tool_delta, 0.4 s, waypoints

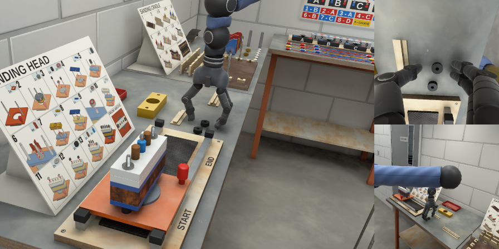R 109 493 1055, 0 100 -1, 96 0 -27, 67, tips 0 -46 177, 15 44 178, -15 44 178. Base. Camera 521, 4 44 90, 99 -10 0

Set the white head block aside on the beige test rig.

R489499339500500500501t500500501i500500500m500500500 B500500500
